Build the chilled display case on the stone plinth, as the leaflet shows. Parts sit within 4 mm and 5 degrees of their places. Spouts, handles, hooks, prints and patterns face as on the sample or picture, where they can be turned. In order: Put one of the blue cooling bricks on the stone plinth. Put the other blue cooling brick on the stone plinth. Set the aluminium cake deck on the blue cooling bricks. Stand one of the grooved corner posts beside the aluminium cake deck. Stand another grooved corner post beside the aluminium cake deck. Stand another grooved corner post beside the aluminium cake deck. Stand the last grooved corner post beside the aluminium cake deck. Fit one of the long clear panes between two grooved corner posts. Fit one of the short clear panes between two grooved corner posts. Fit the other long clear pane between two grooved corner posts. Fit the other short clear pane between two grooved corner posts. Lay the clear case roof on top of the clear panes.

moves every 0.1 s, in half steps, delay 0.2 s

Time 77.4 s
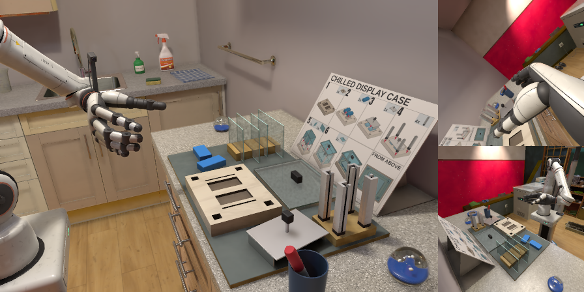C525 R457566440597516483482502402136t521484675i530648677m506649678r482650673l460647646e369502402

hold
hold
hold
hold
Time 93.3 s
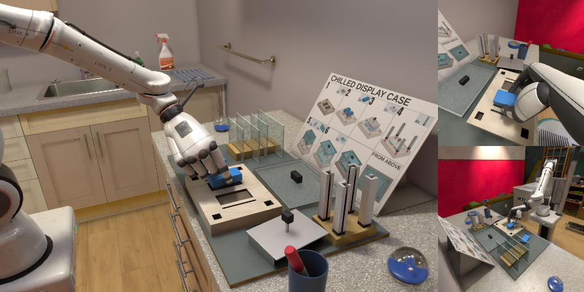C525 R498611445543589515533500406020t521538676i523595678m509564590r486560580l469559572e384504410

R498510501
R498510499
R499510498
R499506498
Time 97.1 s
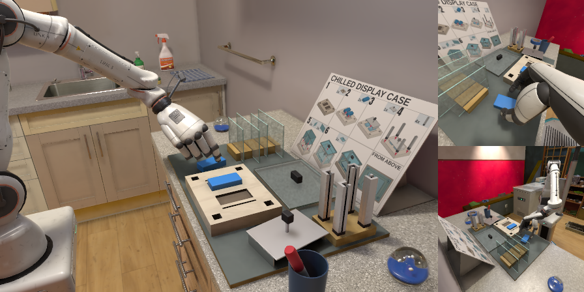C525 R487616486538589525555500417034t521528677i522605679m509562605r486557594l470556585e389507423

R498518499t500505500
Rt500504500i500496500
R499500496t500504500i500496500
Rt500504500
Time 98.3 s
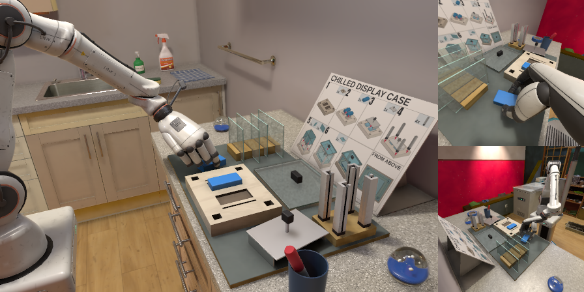C525 R487621486538589525556500417019t521538676i522595678m509561601r486557590l470556581e390508425

R519448430500510500500i504466488m500500496r499501496l500501497
R521448415500510500500m500500496r499501496l500501497
R523452408500512500500
R522454406500512500500m500501496r500501497l500501497
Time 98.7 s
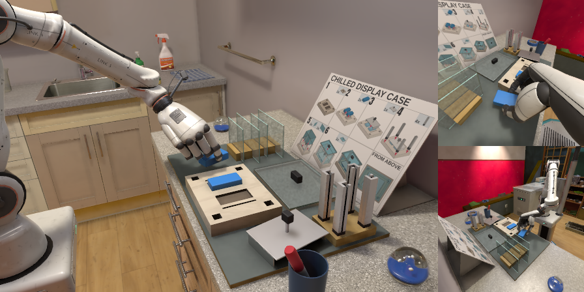C525 R489613479539589524553500415019t521538676i524595678m509561596r486557586l470557577e386505418

R524458405500512500500
R524462405499514498500t505535488m500502498r500502498l500501498
R526468405498514499500
R527478407498512499500
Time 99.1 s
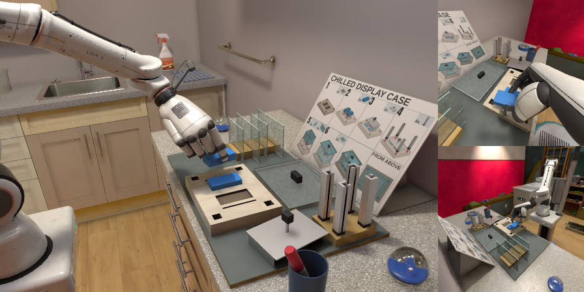C525 R495602458540589522546501411020t521538676i522595678m509562591r486558582l469559574e380503407

R524504413498512499500m500501499r499502499
R522530427498510499500
R515552452498508499500
R508560477
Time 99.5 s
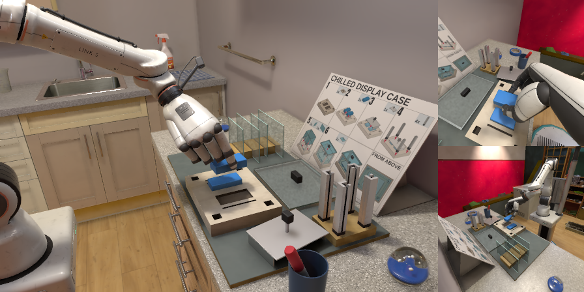C525 R501597436542589518537501407020t522538676i522595678m509564589r486560580l469559572e376502403

R500552494
R499536498
R498516499
hold
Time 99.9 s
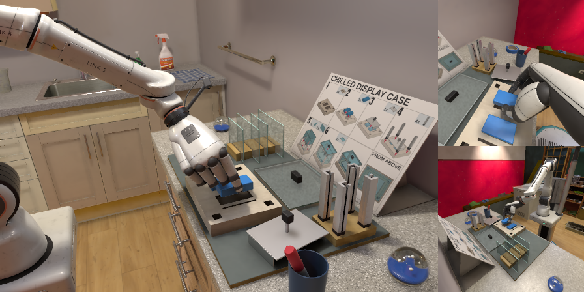C525 R503608429543589516534501406021t522538676i522595678m509564589r485561580l469559572e381503406

hold
hold
R500500500
R499502502500502500500
R497504503501504502500
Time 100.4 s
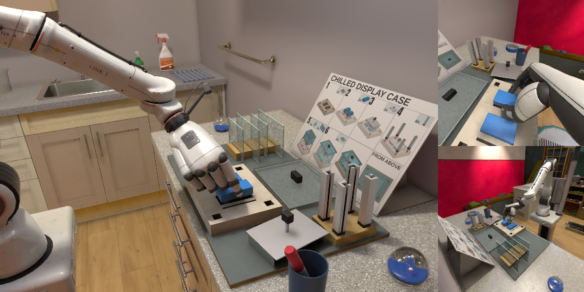C525 R503611429543589515534500406021t522538676i522595678m509564589r485561580l469559572e382503406

R498506501
R500508500
R498510501
R498510499
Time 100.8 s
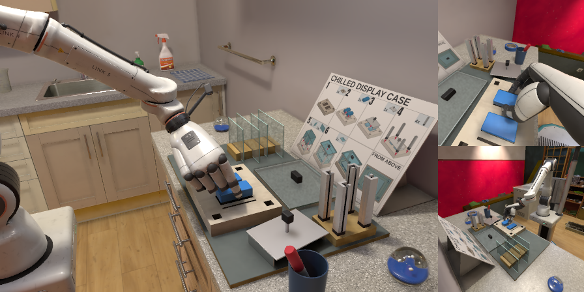C525 R503612429542589515532500405021t522538676i522595678m509564589r485561580l469559572e384503407

R498508499
R499508498
hold
R499498498
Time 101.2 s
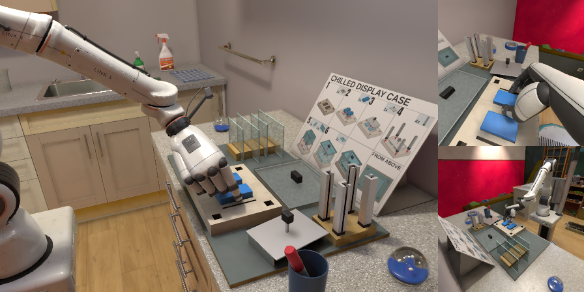C525 R503615430542589515532500405021t522538676i522595678m509564589r485561580l469559572e385503408

hold
hold
hold
hold
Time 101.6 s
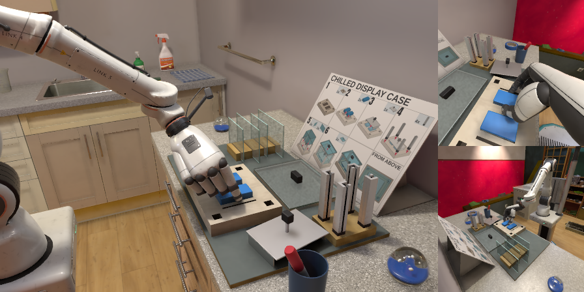C525 R503615429542589515532501405021t522538676i522595678m509564589r485561580l469559572e385503408

hold
Rt504524493i503476493
R500496500t501507499i501493499
Rt500499500i500501500
R498496499t500499500i500501500
R498488499t500499500i500501500
R498474499t500498500i500501500
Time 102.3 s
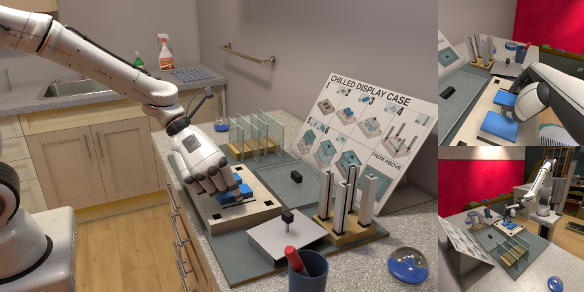C525 R503614430542589515532500405024t522536677i522598678m509564589r485561580l469559572e385503408

R499454498t500496500i500503500m500500501r500500501l500500501
R501442496t500497500i500502500m500499507r500498506l500499502
R499458498t500493500i500507500m500499508r500498505l501497507
R498484501t499493500i499507500m500500508r500498509l501498504
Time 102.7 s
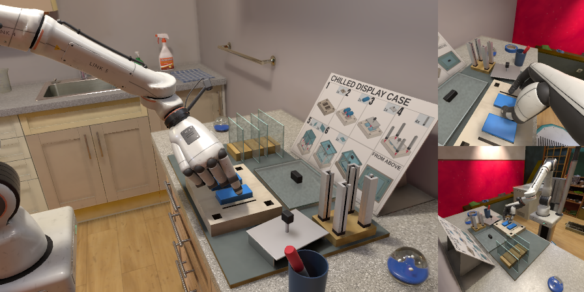C525 R503609430543589515532500405027t522534677i522599678m509564589r485561580l469559572e382503406

Rm500500508l501498507
Rm500499507r500499507l501499506
Rt500499500m500498506r500500503l501499505
Rr500499502
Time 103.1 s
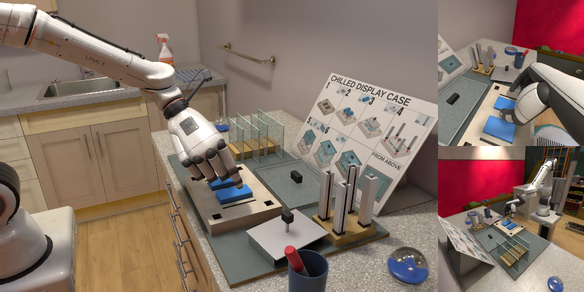C525 R503603430542589515532500405038t521526677i521607678m509563601r486558590l469556580e379503405

Rl501500501
hold
Rt500499500i500502500m500500501
Rt500490502i501511502m499501513
Rt500476502i506526502m497519547
Rt500470500i508529500m498561566
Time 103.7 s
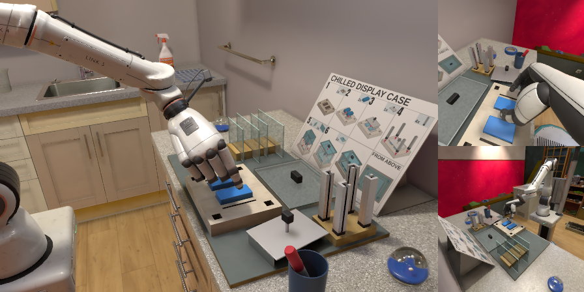C525 R503604430542589515532500405037t521526677i521607678m509561605r486557593l470555584e379503405

Rt500471497i508523498m501579552
Rt500481497i507515497m503563521
Ri504509498m502528502
Rm501511499
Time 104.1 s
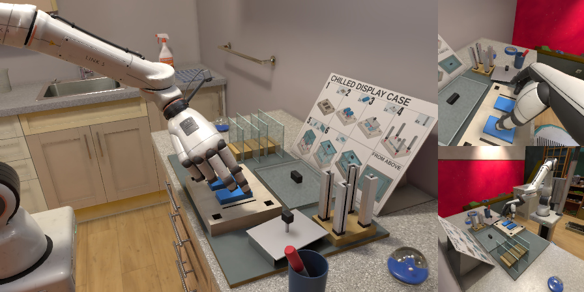C525 R503604430542589515532500405100t521498678i528637680m506601669r486557593l470555584e379503405

Rm500505500
R501496498498498501500t500506501i501493501m500493500
R504490493496492501500t500512501i500487501m500488500
R510486485490484503500t500516501i500486501m500488500
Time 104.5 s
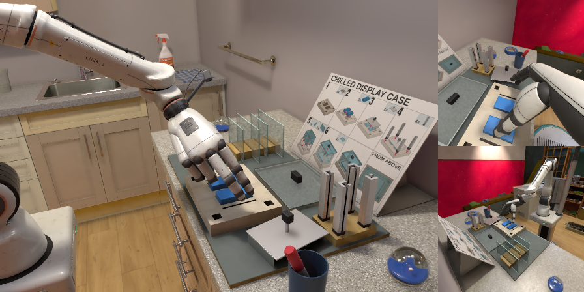C525 R503604430542589515532500405136t521484675i533649677m509648678r486557593l470555584e379503405

R518488476485476505500t500513500i500489500m500489500
R521490473483470507500t500513500i500489500m500488500
R521492471483468507500t500513500i500489500m500488500
R521490471481468506500t500513500i500489500m500488500
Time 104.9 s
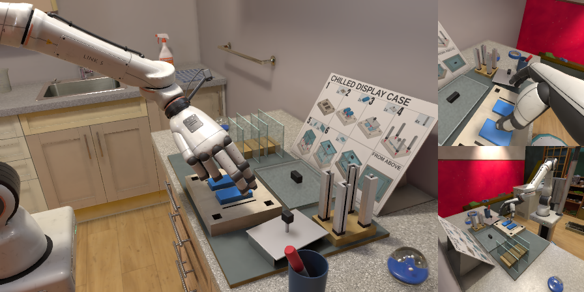C525 R505602427539591513540496409114t522499677i533634678m509635678r486557593l470555584e378502404

R521492473481470506500t500511500i500489500m500488500
R521492473481470506500t500510500i500489500m500488500
R521492473481468506500t500510500i500488500m500488500
R522492475482470503500t500509500i500488500m500488500
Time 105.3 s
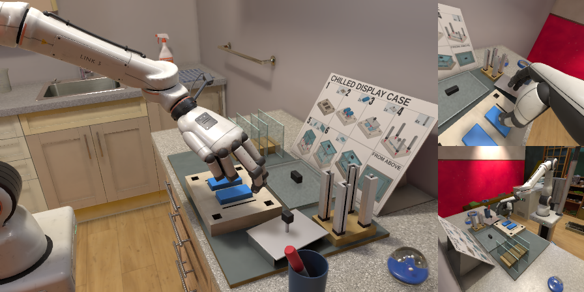C525 R510600421530595509564487424079t521517677i533617678m509617678r486557593l470555584e377502403

R522492475482470503500t500509500i500487500m500488500
R518494476481470506500t500509500i500487500m500488500
R518494476481468506500t500509500i500494500m500495500
R518494478483468505500t500509500i500495500m500495500
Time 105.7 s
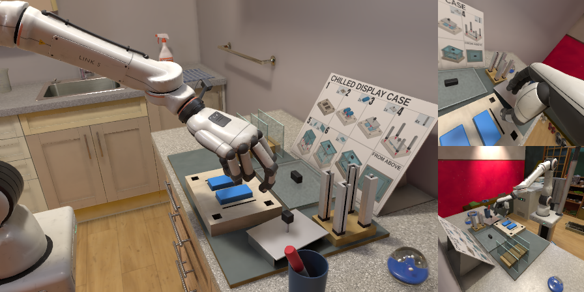C525 R514599415524597502581481444052t521528677i533602678m509601678r486557593l470555584e378502402

R519494480483470505500t500506499i500494499m500495499r500500499l500500499
R519494480481470506500t499500500i500498500m500498500r500500501l500500501
R517496480483470505500t500501500i500499500m500499500l500500501
R515498481483470505500t501512497i499495498m500495498r500501498l501501498
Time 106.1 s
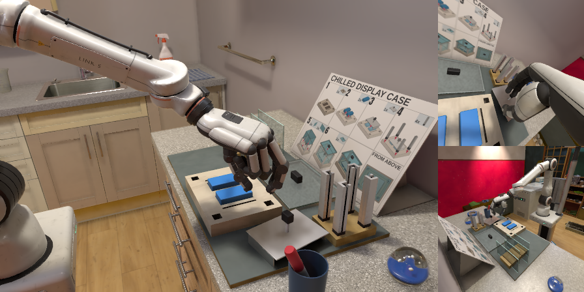C525 R519598410520598493593479469032t522539676i533592678m509593678r486557593l470555584e379502402

R516496483483470505500t500501500i500501500m500501500r500501500l501500500
R516496485481468506500t500499501m500502501r500500501
R516498483481468506500r500500501
R516498483483468507500
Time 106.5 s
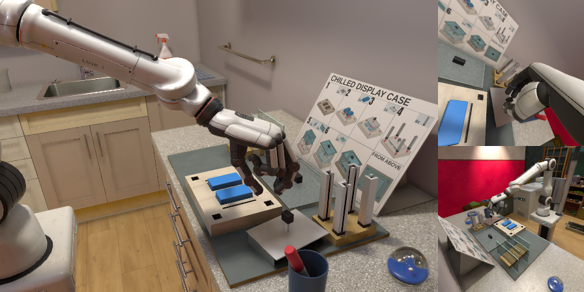C525 R522598406518597485598481491022t522545675i533588677m509589677r486557593l470556583e382503402

R516498483483468507500
R516496485481468506500
R514498483481468506500
R514498483483468505500
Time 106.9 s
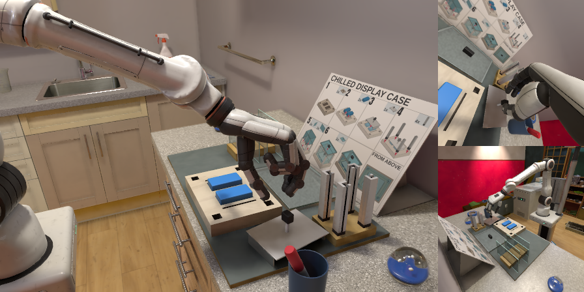C525 R527598401518595474597487520030t521541677i533592678m509593678r486557594l470555585e387503401

R516498483483468507500
R511504488485474506500
R504514493492486502500
R501514496498494499500
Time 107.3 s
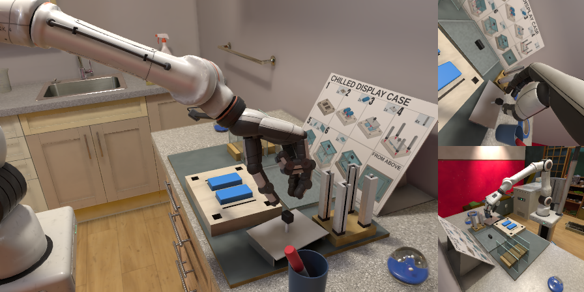C525 R530598398520592466591495541030t521541677i533592678m509593678r486557594l470555585e391504400

R499506498
R498500499500500500500
hold
hold
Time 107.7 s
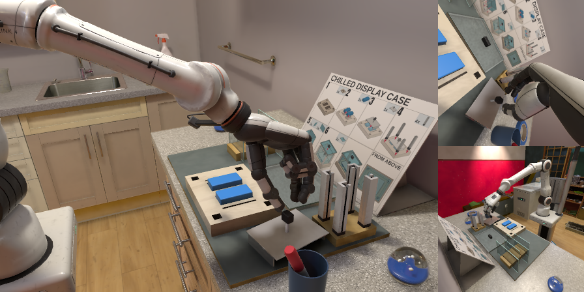C525 R532600396522590463586499550030t521541677i533592678m509593678r486557594l470555585e393505400

R498506501
R498518501
R498530501
R498536499t500504500i500497500m500497500
R498532499t500506500i500495500m500494500
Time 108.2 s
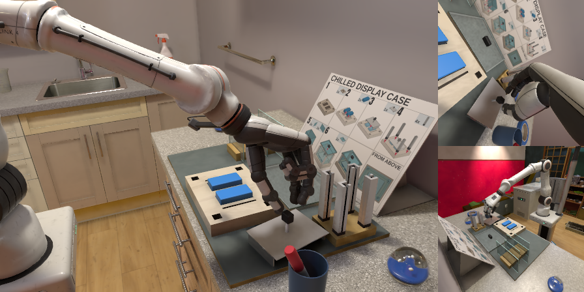C525 R531601396522591463586500550030t521541677i533592678m509593678r486557594l470555585e394505400

R498522499t500506500i500495500
R498510501500500500500t500505500i500495500m500494500
Rt500505500i500495500m500494500
Rt499500500i500494500m500494500
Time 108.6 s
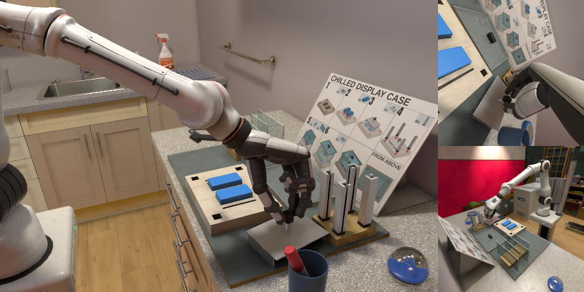C525 R531609396522591463586500550020t522546677i533588678m509587678r486557594l470555585e397506400

Rt500499500i500494500m500499500
Rt501514496i499494498m500494497r500500498l500500499
Rt503529490i498490496m499489494r500500496l500500496
R498496499t504539484i497486493m499484492r500500496l501500496
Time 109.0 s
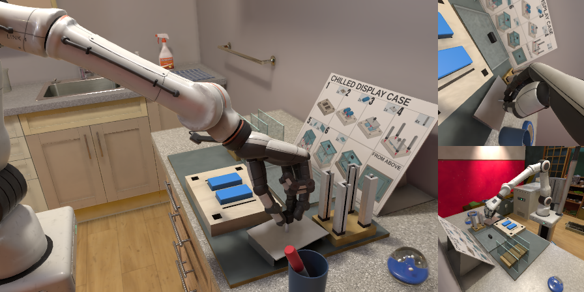C525 R531609396521591463586500550015t521546677i534582679m509583679r486557594l470555585e397506400

R498486501i497484493r500500496l501501496
R497470503500498500500t504536485i497483493m499483492r500500496l501501496
R489452512500488500500r500501496
R479442521500478500500r500501496l500501497
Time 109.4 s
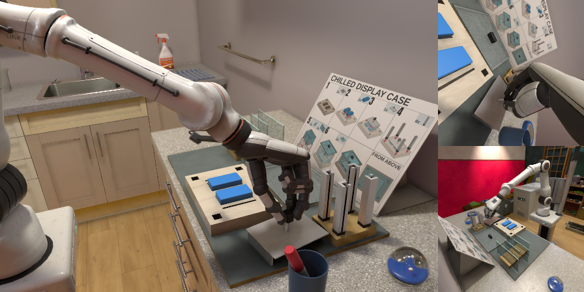C525 R531609396521591463587500550011t522551676i534583678m509582678r486557589l470556580e396506400

R473446529500470500500r500501496l500501497
R470456534500464500500
R469464536502462499500r499501496l500501497
R470466534502464501500
